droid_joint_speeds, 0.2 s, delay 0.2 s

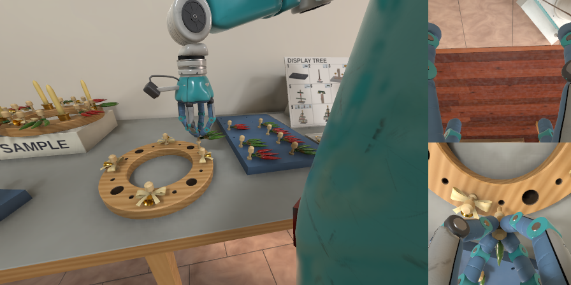R joints 79 79 -86 126 90 -74 129, 363 -310 89, -2 -2 -100, 40 -92 0, 8, tips 0 -11 122, 10 0 123, 0 10 123, -11 0 123. L joints 130 99 -98 125 -55 98 -39, 303 347 339, 0 0 -100, 0 -100 0, 126, tips 0 73 123, 73 0 123, 0 -73 123, -73 0 123. Torso joints 416. Base. Head -53 29. Camera 132 -72 236, 53 -70 -48, -80 -61 0

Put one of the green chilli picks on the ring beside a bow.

[-0.12, 0.02, -0.02, 0.01, -0.15, 0.15, 0.00, 1.00, 0.000, 0.000, 0.000, 0.000, 0.000, 0.000, 0.000, 0.000, 0.000, 0.000, 0.000, 0.000, 0.00, 0.00, 0.00, 0.00, 0.00, 0.00, 0.00, 0.00, 0.000, 0.000, 0.000, 0.000, 0.000, 0.000, 0.000, 0.000, 0.000, 0.000, 0.000, 0.000, 0.000, 0.000, 0.000, 0.00, 0.00, 0.00]
